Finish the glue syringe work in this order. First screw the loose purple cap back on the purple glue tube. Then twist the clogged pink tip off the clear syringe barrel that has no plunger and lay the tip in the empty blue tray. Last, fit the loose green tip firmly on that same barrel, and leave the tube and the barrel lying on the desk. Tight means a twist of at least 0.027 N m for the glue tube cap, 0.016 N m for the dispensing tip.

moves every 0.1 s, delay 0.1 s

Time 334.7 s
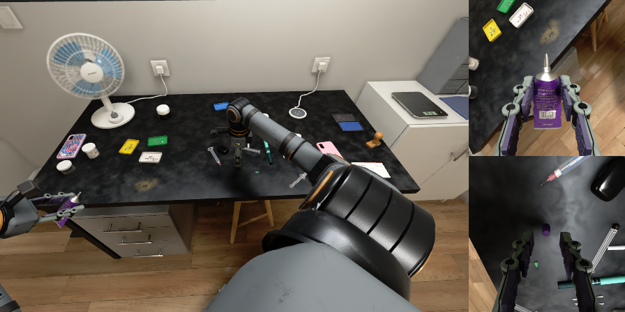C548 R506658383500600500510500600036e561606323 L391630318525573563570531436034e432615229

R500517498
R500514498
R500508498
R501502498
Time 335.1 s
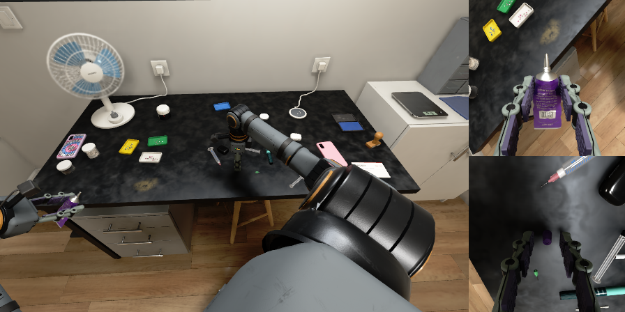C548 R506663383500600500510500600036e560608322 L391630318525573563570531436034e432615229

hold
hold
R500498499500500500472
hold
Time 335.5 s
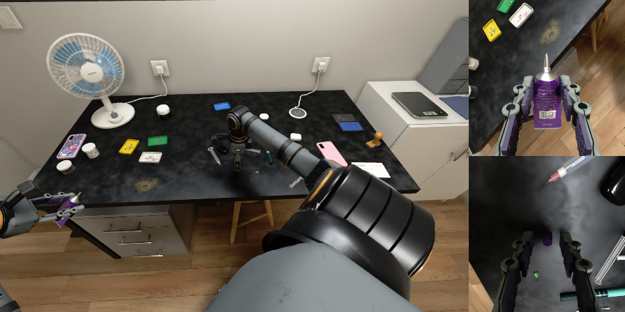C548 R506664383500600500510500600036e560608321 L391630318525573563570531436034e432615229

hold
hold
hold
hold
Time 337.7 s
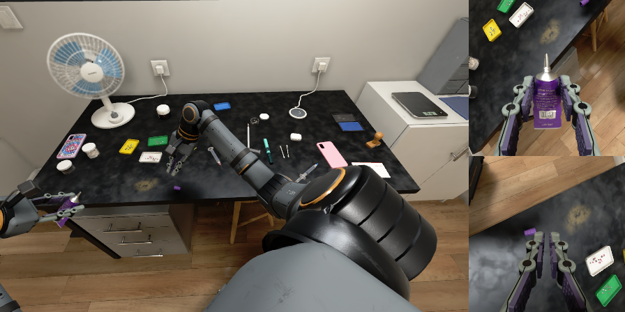C548 R448643358454586477414465537007e530617317 L391630318525573563570531436034e433615229

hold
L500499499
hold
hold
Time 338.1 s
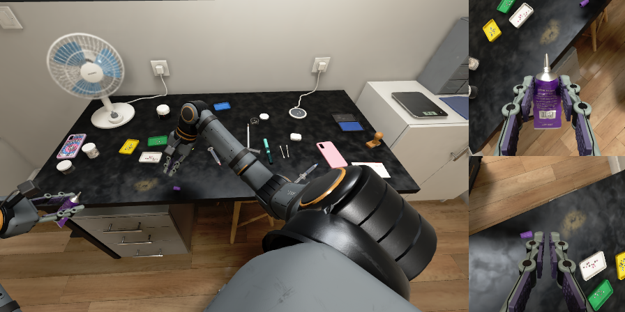C548 R447642358454585477414464537007e530617317 L391630318525573563570531436034e432615229

R501502499499506499500
R502505499497513498523
R503512499494525497500
R505516499491536496500
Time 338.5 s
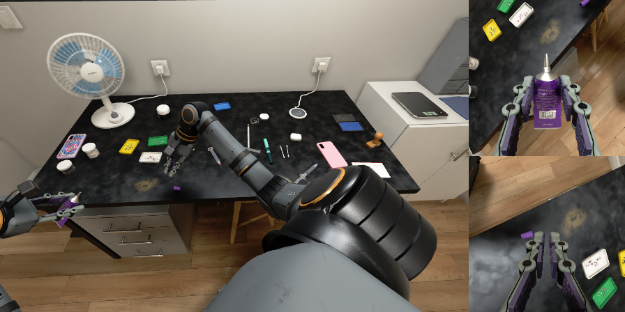C548 R448643358453586478417465543007e531618316 L391630318525573563570531436034e432615229

R506519498488544497500
R507519497487547498500
R507518497486548500500
R508515496485547502500
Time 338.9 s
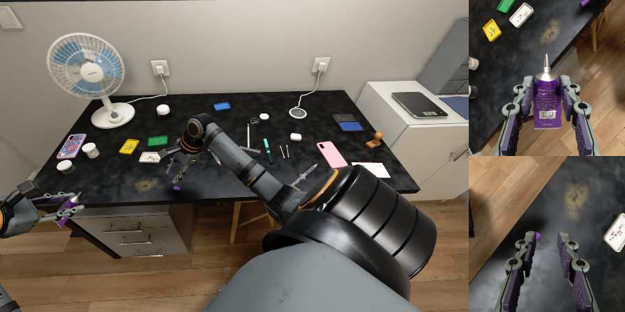C548 R449650358449586491446476581030e538622310 L391630318525573563570531436034e432615229

R508512495485545504500
R508509495486541505500
R506506495489533505500
R504504496492523504500
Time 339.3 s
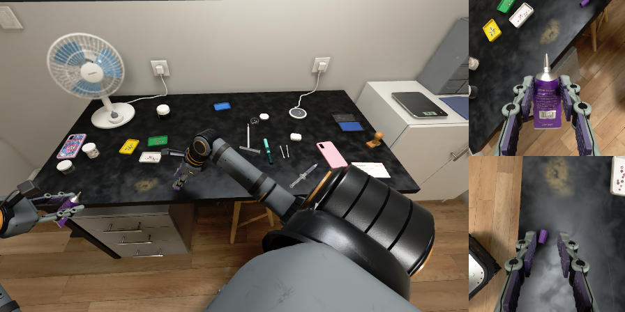C548 R452655356445583507505494600030e547625302 L391630318525573563570531436034e432615229

R502501497496512503500
hold
L501499499
R500499499500500500500
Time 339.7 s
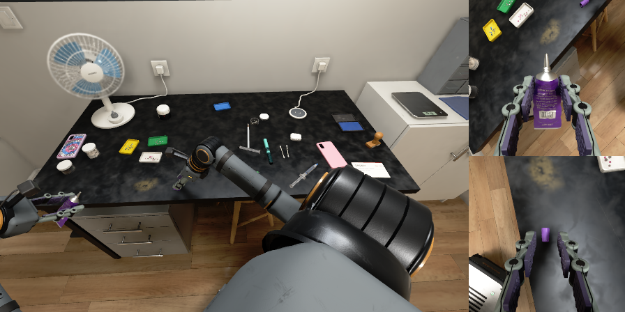C548 R453656356444582512520500598030e549625301 L391630319525573563570531436034e432615229

hold
hold
R500502499
R499507499
R497513499
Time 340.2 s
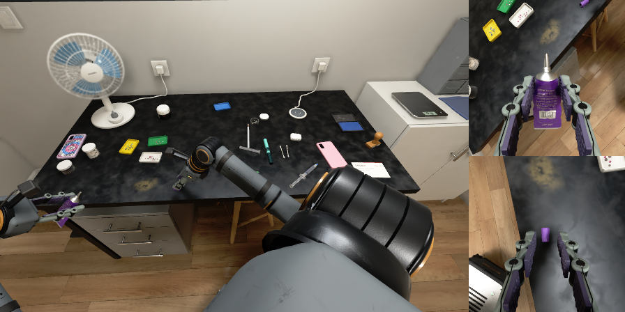C548 R453657356444582512520500598030e548626300 L391630319525573563570531436034e432615229

R496517498500501500500
R497517498
R498514498
R499509499
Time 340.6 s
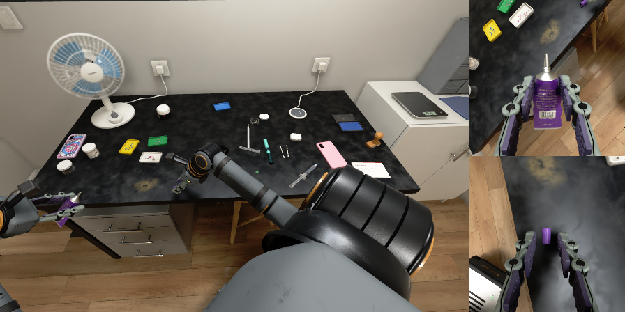C548 R452664356444582512521500598030e546627297 L391630319525573563570531436034e433615229

R500505499
hold
hold
hold
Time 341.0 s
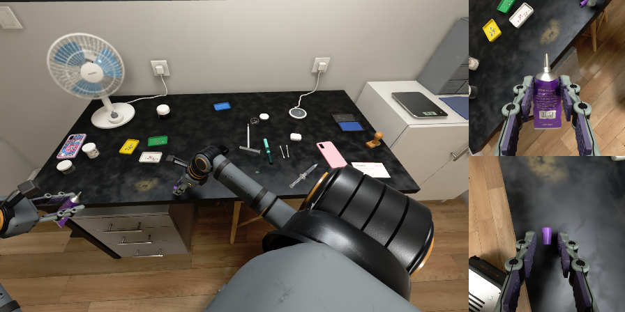C548 R451665356444582512521500598030e545627297 L391630319525573563570531436034e432615229

R500499499500500500478
hold
hold
hold
hold
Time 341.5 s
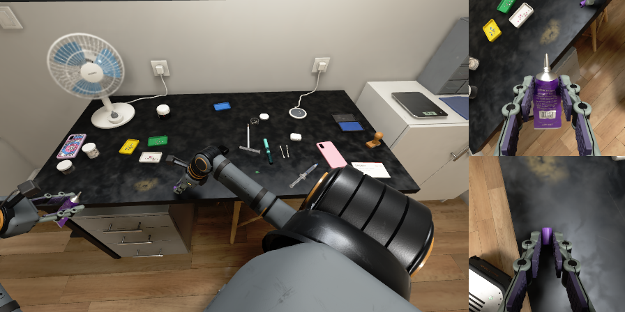C548 R451665356444582512521500598011e545627297 L391630318525573563570531436034e432615229

hold
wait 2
R501494499
R501489499
R501481500497502500500
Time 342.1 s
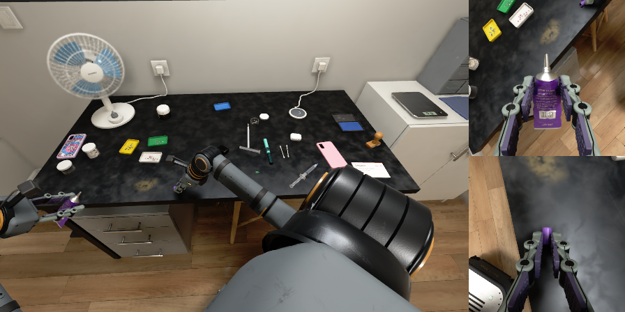C548 R451664356444582512521500598011e546627297 L391630318525573563570531436034e432615229

R501478500493505500500
R502480502485512499500
R503487504476520498500
R504494505468527498500
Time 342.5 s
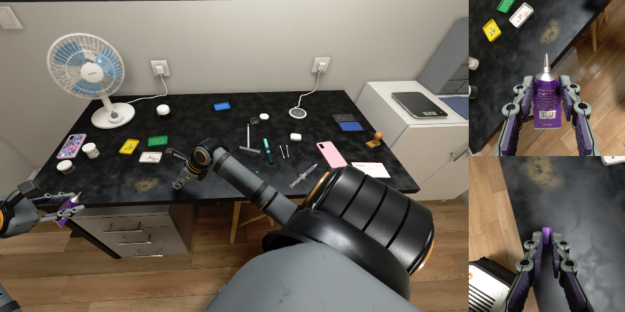C548 R452658356445583507530511595011e545625303 L391630319525573563570531436034e432615229

R505498506463531497500
R506499506461533496500
R506498507460534495500
R506498506460535494500
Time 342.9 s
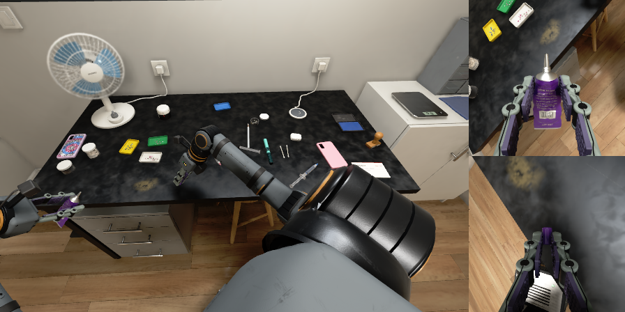C548 R454657359448585489562546563011e542621311 L391630318525573563570531436034e433615229

R506498506460535493500
R506498506461535492500
R506498507461534491500
R506498508460533490500
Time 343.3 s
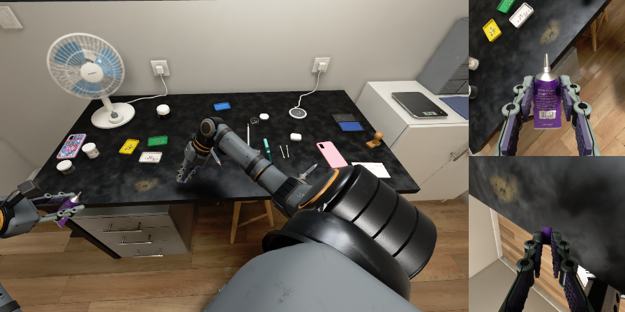C548 R455657361447579470582557503011e539617317 L391630318525573563570531436034e433615229

R505498508460532490500
R505497509460532489500
R505497509460531489500
R504499509464527490500
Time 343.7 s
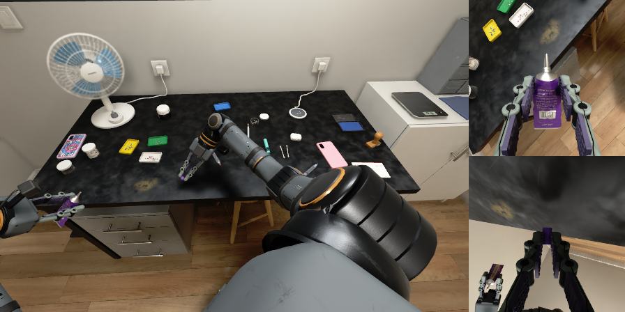C548 R457657364442569457580537453011e536614321 L391630318525573563570531436034e433615229

R503503508469522492500
R502510504479515495500
R501516501489508497500
R501517499496503499500
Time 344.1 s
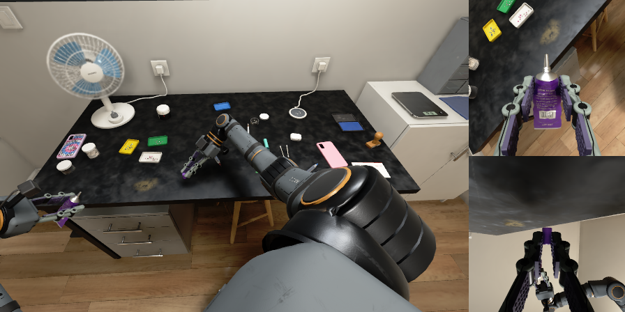C548 R458658368435556449564504423011e532610325 L391630318525573563570531436034e433615229

R501514499499501499500
R501508499
R500504499
R500501499
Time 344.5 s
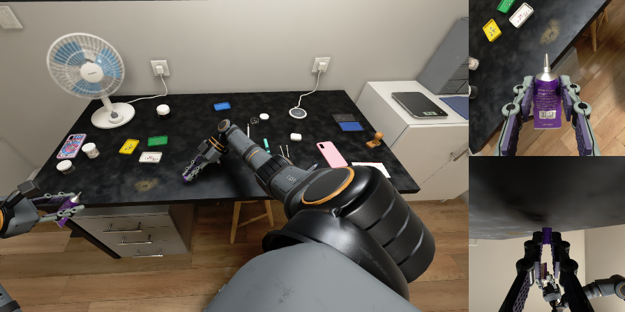C548 R459664368434555449561500421011e529609326 L391630318525573563570531436034e433615229

hold
hold
hold
R500498498500500500525
hold
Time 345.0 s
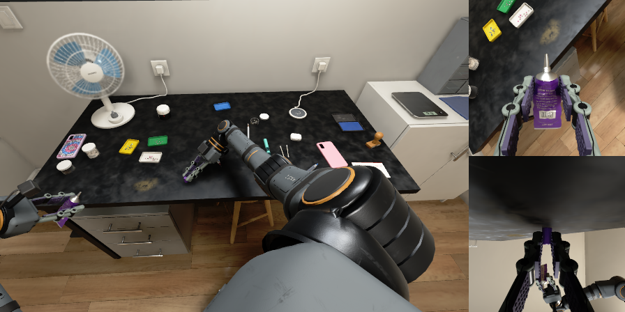C548 R458664368434555449561500421011e528609326 L391630318525573563570531436034e433615229

hold
hold
hold
hold
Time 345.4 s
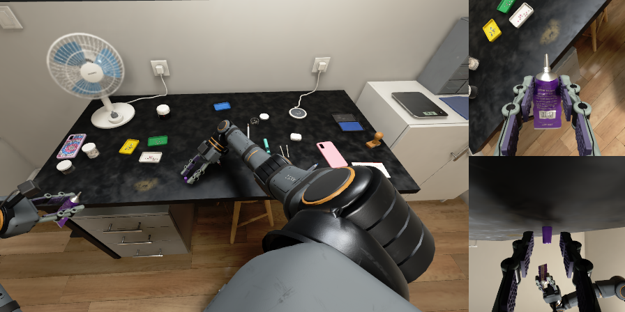C548 R458664368434555449561500421036e528609326 L391630318525573563570531436034e433615229

R501496498500500500472
R501492498
R500485497502498501500
R500479495506494501507
R498478491513487502500
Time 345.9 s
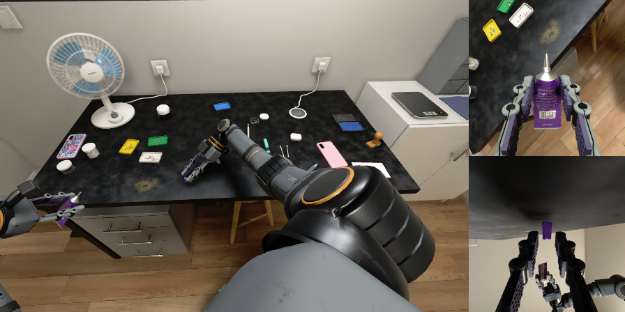C548 R458661368434555448562501422011e531610325 L391630318525573563570531436034e433615229

R497482488522477504500
R496489485529469505500
R495495485532463506500
R496498487533461506500
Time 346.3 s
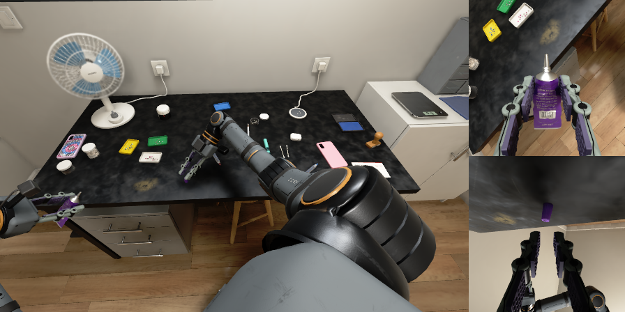C548 R457656364447567448581523446032e530612324 L391630318525573563570531436034e432615229

R497499491532460505500
R498499493530459504500
R498499496529458503500
R497499500528458503500
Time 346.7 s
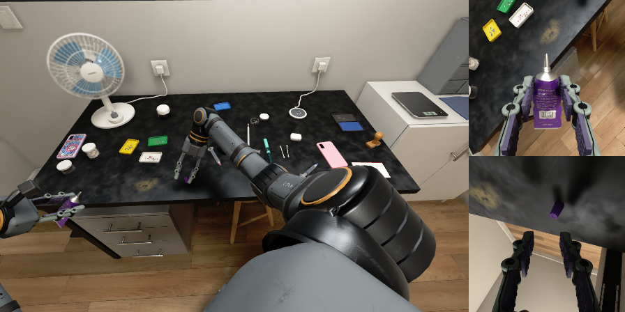C548 R456656361466584456592539504036e524613321 L391630318525573563570531436034e433615229

R496500504527457502500
R495500507526456500500
R495499510525456498500
R498499509524456496500
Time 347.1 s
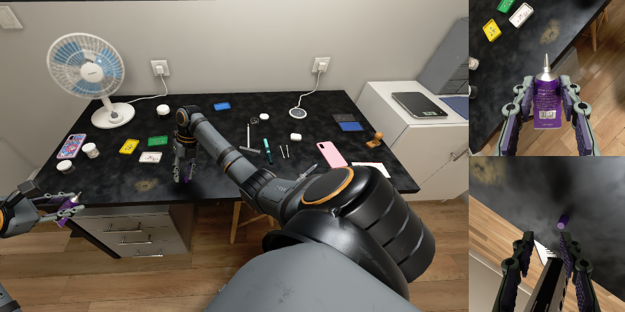C548 R455657363484595473573530562036e516614317 L391630318525573563570531436034e433615229

R501499507522458495500
R504499503519464494500
R505500501514473495500
R505500499509483497500
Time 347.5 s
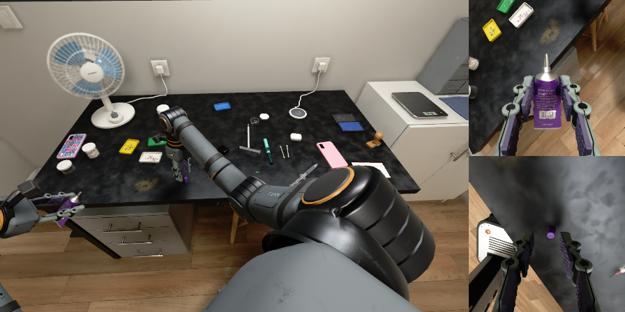C548 R455657365497600492539508592036e513616313 L391630318525573563570531436034e433615229

hold
hold
hold
hold
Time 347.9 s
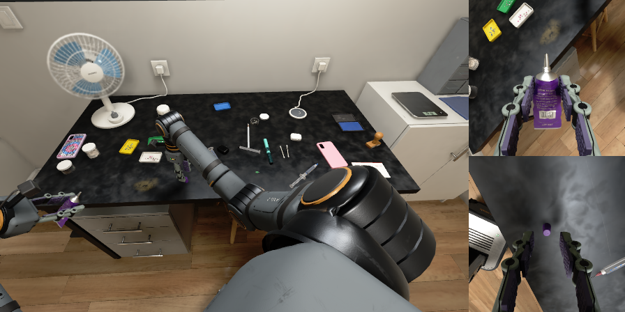C548 R456657366500600500525500597036e512618310 L391630318525573563570531436034e433615229

hold
R500503499
R500508499
R500514499500500499500
R501517499
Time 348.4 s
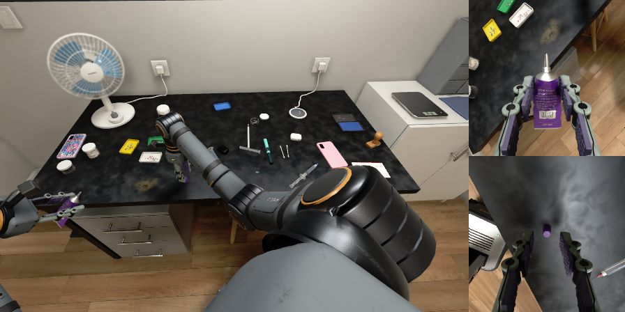C548 R456659366500600500525500597036e512618309 L391630318525573563570531436034e433615229

R501514499
R501508499
hold
hold
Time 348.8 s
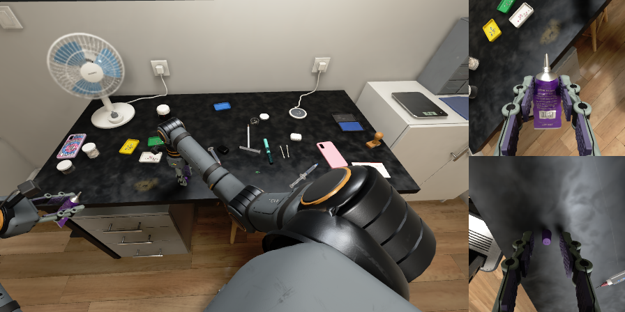C548 R456664366501600499525500597036e512619309 L391630318525573563570531436034e433615229

R500499499
R500499499500500500473
hold
hold
hold
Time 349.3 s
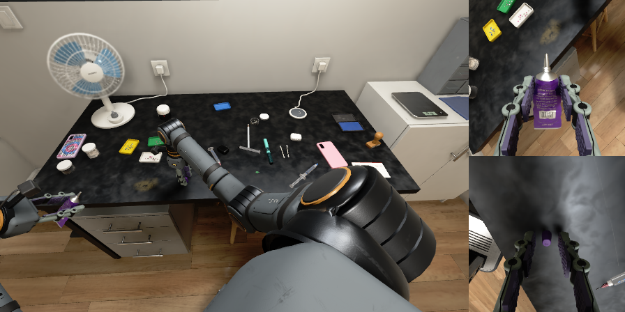C548 R456664366501600499525500597021e512619309 L391630318525573563570531436034e433615229

hold
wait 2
R501499499501500500497
hold
hold
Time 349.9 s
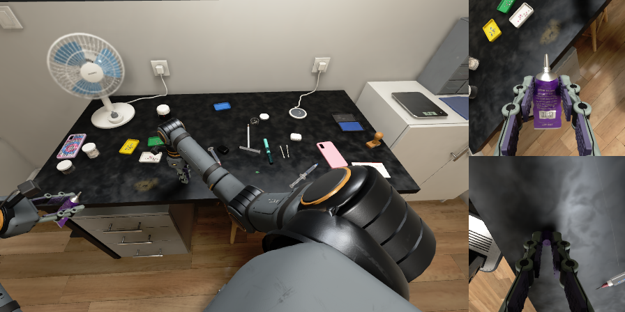C548 R456664366501600500525500597012e512619308 L391630318525573563570531436034e433615229

hold
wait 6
R501492500
R500485499500499501500
R496475498499495502500
